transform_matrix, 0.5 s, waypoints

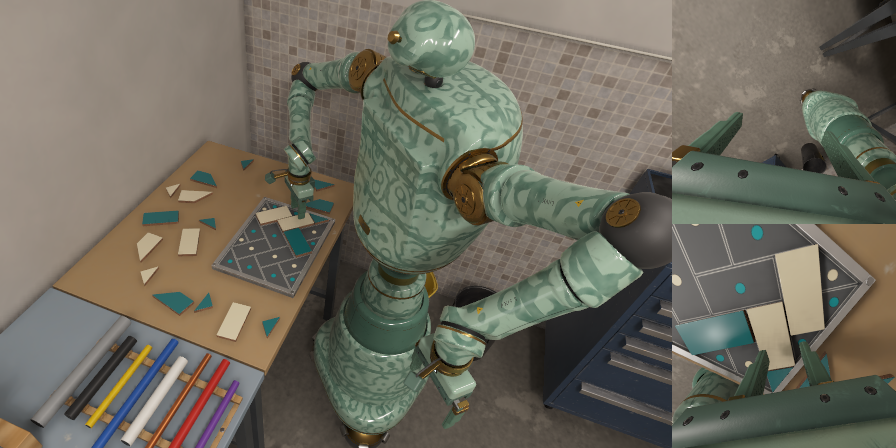R 228 -262 856, 0 0 -100, 6 -100 0, 43. L 212 441 997, 0 0 -100, -1 -100 0, 110. Base. Camera 599 713 1808, -33 -64 -69, -92 39 8
right matrix: 0.998 0.059 0.000 0.228 0.059 -0.998 -0.003 -0.262 0.000 0.003 -1.000 0.856; gripper: 0.043
left matrix: 1.000 -0.006 0.002 0.212 -0.006 -1.000 -0.002 0.441 0.002 0.002 -1.000 0.997; gripper: 0.110
base: 0.000 0.000 0.000

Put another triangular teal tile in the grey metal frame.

right matrix: 0.908 0.419 -0.002 0.272 0.419 -0.908 0.002 -0.451 -0.001 -0.002 -1.000 0.864
base: 0.000 0.000 0.001
